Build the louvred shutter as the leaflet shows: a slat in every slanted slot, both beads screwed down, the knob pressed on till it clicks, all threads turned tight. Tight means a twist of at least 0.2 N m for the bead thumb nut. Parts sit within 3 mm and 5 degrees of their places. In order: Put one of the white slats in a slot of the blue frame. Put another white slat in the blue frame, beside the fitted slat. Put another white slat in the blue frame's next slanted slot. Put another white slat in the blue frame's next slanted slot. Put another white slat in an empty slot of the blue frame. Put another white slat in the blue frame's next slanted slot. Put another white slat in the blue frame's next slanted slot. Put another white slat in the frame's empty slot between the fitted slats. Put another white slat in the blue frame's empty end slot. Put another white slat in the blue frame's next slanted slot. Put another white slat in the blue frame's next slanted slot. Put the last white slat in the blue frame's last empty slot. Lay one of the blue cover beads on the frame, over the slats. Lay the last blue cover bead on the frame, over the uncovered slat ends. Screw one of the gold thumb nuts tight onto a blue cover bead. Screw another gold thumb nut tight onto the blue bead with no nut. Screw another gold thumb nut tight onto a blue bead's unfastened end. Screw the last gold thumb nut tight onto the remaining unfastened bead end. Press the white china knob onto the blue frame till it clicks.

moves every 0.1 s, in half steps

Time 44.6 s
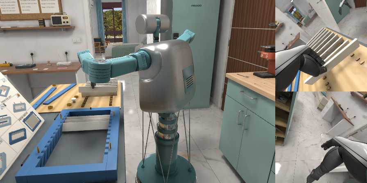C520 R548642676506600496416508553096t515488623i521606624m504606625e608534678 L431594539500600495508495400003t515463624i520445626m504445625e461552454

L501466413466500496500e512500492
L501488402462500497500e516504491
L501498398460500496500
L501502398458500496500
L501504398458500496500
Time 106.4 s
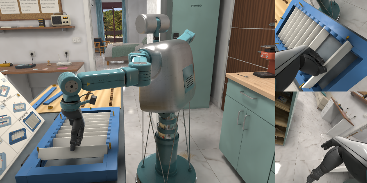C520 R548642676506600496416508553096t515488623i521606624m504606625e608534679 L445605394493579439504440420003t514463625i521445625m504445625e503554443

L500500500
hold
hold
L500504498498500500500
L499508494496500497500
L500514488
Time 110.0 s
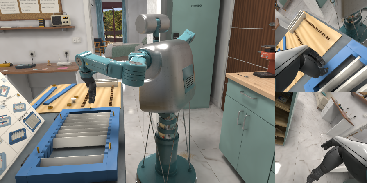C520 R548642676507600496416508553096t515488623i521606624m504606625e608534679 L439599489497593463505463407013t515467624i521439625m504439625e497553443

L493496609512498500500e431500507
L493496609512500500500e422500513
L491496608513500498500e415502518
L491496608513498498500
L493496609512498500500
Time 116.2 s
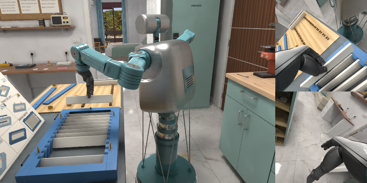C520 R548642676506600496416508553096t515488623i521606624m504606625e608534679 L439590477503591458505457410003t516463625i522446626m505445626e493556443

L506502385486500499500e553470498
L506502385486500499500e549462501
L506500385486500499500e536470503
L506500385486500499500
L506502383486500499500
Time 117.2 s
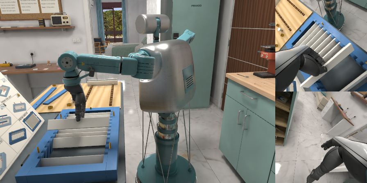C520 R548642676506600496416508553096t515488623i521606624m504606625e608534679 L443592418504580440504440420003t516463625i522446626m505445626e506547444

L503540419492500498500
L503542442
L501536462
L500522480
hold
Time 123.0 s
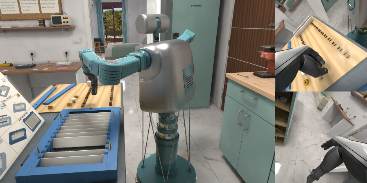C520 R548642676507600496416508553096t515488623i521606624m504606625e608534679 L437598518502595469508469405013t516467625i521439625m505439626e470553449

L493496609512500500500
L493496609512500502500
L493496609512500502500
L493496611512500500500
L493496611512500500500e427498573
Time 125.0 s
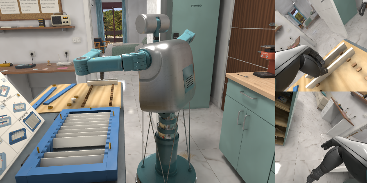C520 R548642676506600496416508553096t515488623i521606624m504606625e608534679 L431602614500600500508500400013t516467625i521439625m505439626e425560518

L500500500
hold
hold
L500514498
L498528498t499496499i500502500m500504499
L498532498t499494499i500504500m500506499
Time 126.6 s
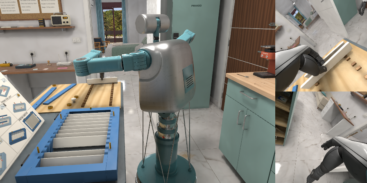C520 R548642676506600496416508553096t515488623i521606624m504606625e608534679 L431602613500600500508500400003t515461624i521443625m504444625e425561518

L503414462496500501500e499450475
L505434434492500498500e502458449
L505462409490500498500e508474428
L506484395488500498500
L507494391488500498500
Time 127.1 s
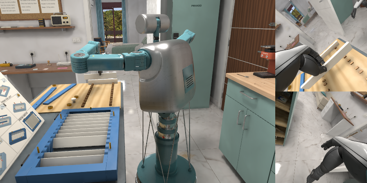C520 R548642676506600496416508553096t515488623i521606624m504606625e608534679 L432589592500600493508493401003t515461624i521444625m504444626e426552503

L507502391488500498500
L507502391488500500500
L507502391486502499500
L507500391486502497500
L505500391488500498500
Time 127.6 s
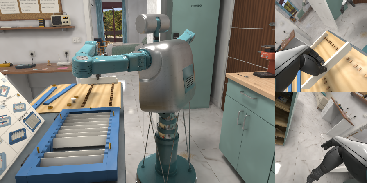C520 R548642676506600496416508553096t515488623i521606624m504606625e608534679 L434589563501599483507483402003t515461624i521444625m504444626e435552480

L505502391488500498500
L507502391486500497500
L507502391486500497500
L507502391488500498500t501485494
L507502389488500500500
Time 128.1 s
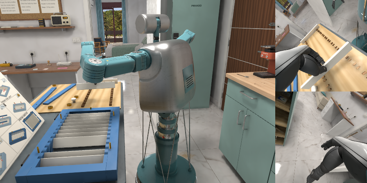C520 R548642676506600496416508553096t515488623i521606624m504606625e608534679 L436589534502596473507473404003t515461624i521444625m504444626e453553459

L507502391486500499500e578506446
L507500391486500497500e578510454
L505500391488500498500e581508461
L505500391488500498500e580506467
L507502391486500499500e574510474
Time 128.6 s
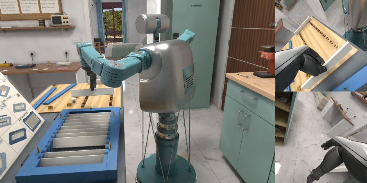C520 R548642676506600496416508553096t515488623i521606624m504606625e608534679 L438590505502593463507463407003t515462624i521444625m504444626e475554447

L507502391486500499500
L505500391488500498500t500485495m501507496
L505500391488500498500
L505502391486500499500
L507502391486502499500e562468496
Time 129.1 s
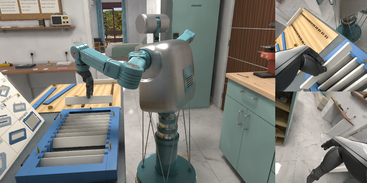C520 R548642676506600496416508553096t515488623i521606624m504606625e608534679 L439590476503589454506454411003t515462624i521444625m505444625e493556443

L507500391486500499500e557458499
L505498391488500500500
L505500391488500500500
L505502391488500500500
L506500393486500499500
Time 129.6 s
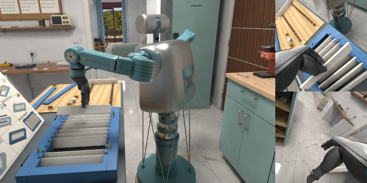C520 R548642676506600496416508553096t515488623i521606624m504606625e608534679 L441590446504584445506445417003t515462624i521444625m505444625e505549443

L506502393486500499500
L506506395488500500500
L505514399490500498500
L505528413492502498500e496508499
L501540429494502501500e496516497
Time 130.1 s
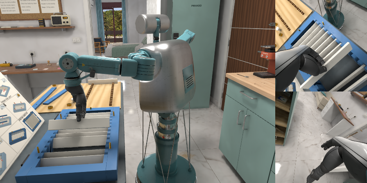C520 R548642676506600496416508553096t515488623i521606624m504606625e608534679 L443594420504579439504439421003t515462624i521444625m505444625e506548443

L500540447496500501500e496516497
L501534465
L501520484
L499508496
hold
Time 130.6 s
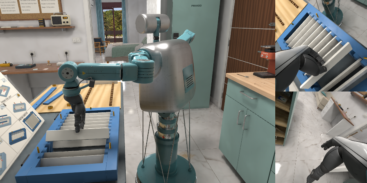C520 R548642676506600496416508553096t515488623i521606624m504606625e608534679 L443600414504578438505438422003t515462624i521444625m505444625e506551443

hold
hold
L499502496498502498500
L498506491497504495500
L499508494
L499506496
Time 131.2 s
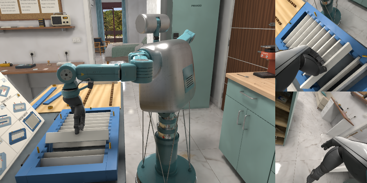C520 R548642676506600496416508553096t515488623i521606624m504606625e608534679 L443601413505577437502436423003t515462624i521444625m505444625e505551443

L499506494
L500510492
L501510494
L500508498
L500506498
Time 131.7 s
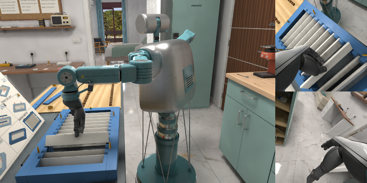C520 R548642676506600496416508553096t515488623i521606624m504606625e608534679 L443603411504577437502436423003t515462624i521444625m505444625e504551443

L501506494
L500508492
L500508492
L501506494
hold
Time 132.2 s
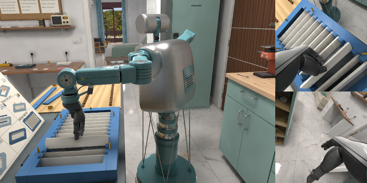C520 R548642676506600496416508553096t515488623i521606624m504606625e608534679 L443605410504577437502436423003t515462624i521444625m505444625e504552443

hold
hold
L499506494t500493498i500505498m500504498
L500512490t499500500i500501500m500501500
L502510492t500501500i500499500m500499500
Lt500501500i500498500m500498500
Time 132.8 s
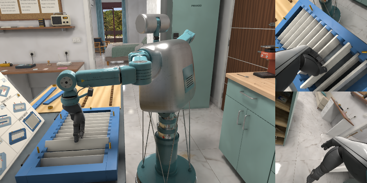C520 R548642676506600496416508553096t515488623i521606624m504606625e608534679 L443607408504577437502436423005t515464625i521443625m505443625e504552443

Lt500501500i500497500m500497500
Lt500502500i500497500m500497500
hold
Lt500503500i500499500
hold
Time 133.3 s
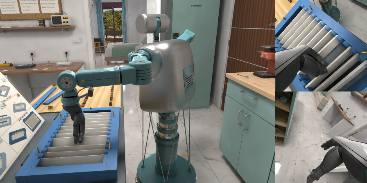C520 R548642676506600496416508553096t515488623i521606624m504606625e608534679 L443607408504577437502436423012t515467625i521440625m505440625e504552443

L498490508m499499500
L497472524
L497460548
L495460577504500499500
L494470597508500500500
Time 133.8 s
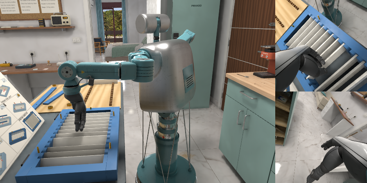C520 R548642676506600496416508553096t515488623i521606624m504606625e608534679 L442599421504578438502438422013t515467625i521440625m504439625e505550443

L494484605510500500500e504506501
L493494609510500500500e500512500
L493498611512498500500
L493498611512498502500
L493500611512498502500
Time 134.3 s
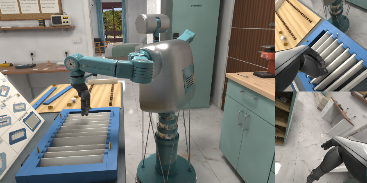C520 R548642676506600496416508553096t515488623i521606624m504606625e608534679 L441597450504583444503444417013t515467625i521440625m504439625e505551443

L493500611512500500500
L493498611514500501500e465510499
L493498611514500501500e459512500
L493498609512498500500e453508501
L493498611512498500500e444506504
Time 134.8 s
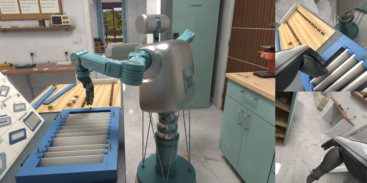C520 R548642676506600496416508553096t515488623i521606624m504606625e608534679 L439597479504588453504453412013t515467625i521440625m504439625e495553443

L491498610512500500500
L493500609512500500500
L493500609512498502500
L493498611512498502500
L493498611512500500500
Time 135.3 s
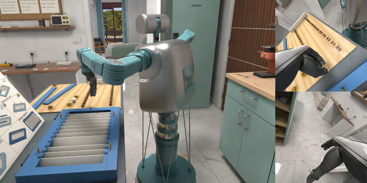C520 R548642676507600496416508553096t515488623i521606624m504606625e608534679 L437596509503592462505462408013t515467625i521440625m504439625e477552447

L493498609514500501500
L493498609514500501500
L493498609512500502500
L493500609512500502500
L493500609512498502500
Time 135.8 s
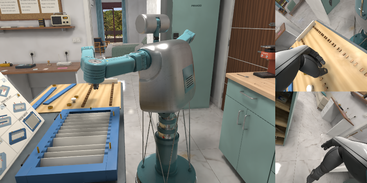C520 R548642676507600496416508553096t515488623i521606624m504606625e608534679 L435596538502596471506471404013t515467625i521440625m504439625e454553459

L493498609512498500500
L493498609512500500500e431502574
L493498609512500502500
L493498609512500502500
L493500609512498502500
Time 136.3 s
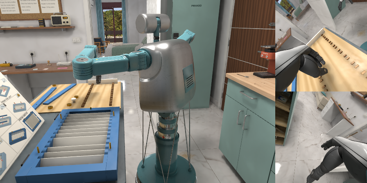C520 R548642676507600496416508553096t515488623i521606624m504606625e608534679 L434596567502598481507481402013t515467625i521440625m504439625e435555480

L493498609512498502500
L494498607512500502500e464500591
L494500607512500502500e471500588
L491498608512500502500e477502589
L493498609512500502500e483504590
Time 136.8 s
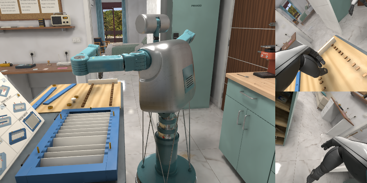C520 R548642676507600496416508553096t515488623i521606624m504606625e608534679 L432595597501600490507490401013t515467625i521440625m504439625e426556504

L491498608512498502500
L492504604512498502500
L493510600512500502500
L492524582510500502500
L494540552
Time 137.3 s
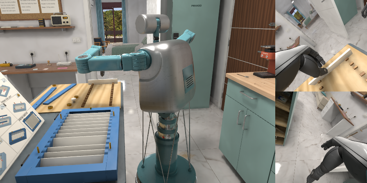C520 R548642676507600496416508553096t515488623i521606624m504606625e608534679 L431599622501600499508498400013t515467625i521440625m504439625e425559526

L495540524
L497522507
hold
L498502500502500500500
hold
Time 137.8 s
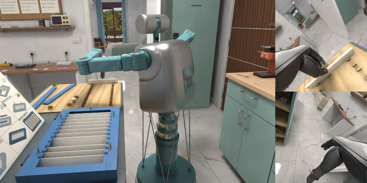C520 R548642676506600496416508553096t515488623i521606624m504606625e608534679 L430603624500600500508500400013t515467625i521440625m504439625e425562529

hold
hold
L500512498
L499524496t500495500i500502500m500503500
L498528498t500493500i500505500m500505500
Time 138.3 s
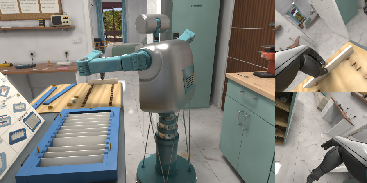C520 R548642676506600496416508553096t515488623i521606624m504606625e608534679 L430606624500600500508500400010t515466625i521440625m504440625e425563528

L500522500m500505500
L500514500t500493500i500505500m500505500
Lt501495498i500502499m500501499
Lt501489496i500505498m500502498
Lt502483493i499508496m500504497
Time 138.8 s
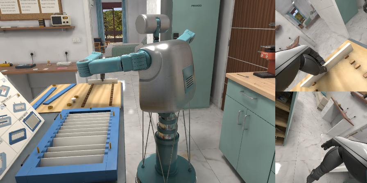C520 R548642676506600496416508553096t515488623i521606624m504606625e608534679 L430609624500600500508500400004t515462625i521443625m504443625e425565528

Lt502483493i499510496m500505497
L500496500t502484494m501506498
L500474500e498480500
L500448498e496466497
L501426482498500500500
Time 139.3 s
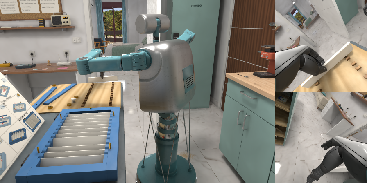C520 R548642676506600496416508553096t515488623i521606624m504606625e608534679 L430601623500600500508500400003t515461624i521443625m505443625e425561528

L503416462496500499500
L505432434494500501500
L505462409490502500500
L506484395488502498500
L507496391488500498500
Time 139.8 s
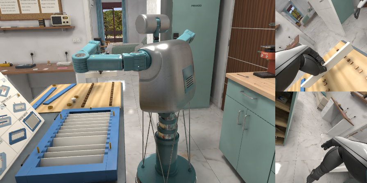C520 R548642676506600496416508553096t515488623i521606624m504606625e608534679 L431589602500600493507493401003t515461624i521443625m505443625e424554513

L507500389488500498500e514492409
L507502389486500497500e520490408
L505502389486500497500
L505502391488500498500
L507502391488500498500
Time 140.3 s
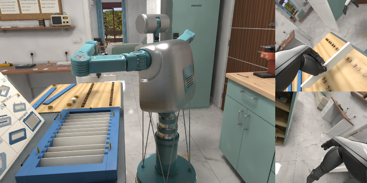C520 R548642676506600496416508553096t515488623i521606624m504606625e608534679 L433589572501599483507483402003t515461624i521443625m505443625e430553489

L507500389486502499500
L507500389486502499500
L505502389488500498500
L505502389488500498500
L505502389486500497500
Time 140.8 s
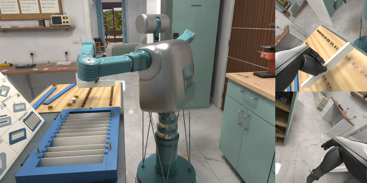C520 R548642676506600496416508553096t515488623i521606624m504606625e608534679 L435589543502596473507473404003t515461624i521443625m505443625e445553466

L507500391486500497500
L507500391488500500500
L507502389488500500500e582504445
L507502389486500497500e578508456
L505500391486500497500
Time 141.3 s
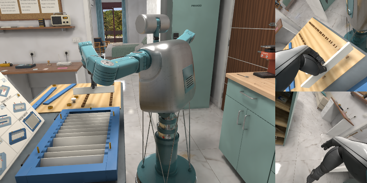C520 R548642676506600496416508553096t515488623i521606624m504606625e608534679 L437589513503593463506463407003t515461624i521443625m505443625e467553451

L505500391488502498500
L505500389488502500500
L505500389488500500500
L505500391486500499500e564506486
L507502391486500497500e561498489
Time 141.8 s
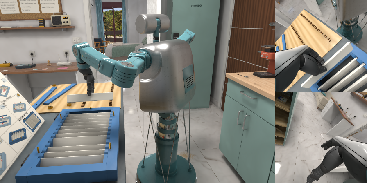C520 R548642676506600496416508553096t515488623i521606624m504606625e608534679 L439589484503589454505454412003t515461624i521443625m505443625e487554444

L507502391488500498500e562478494
L505500391488500500500e560462497
L505500391486500499500e551468500
L505500391486500499500
L505500391488500500500
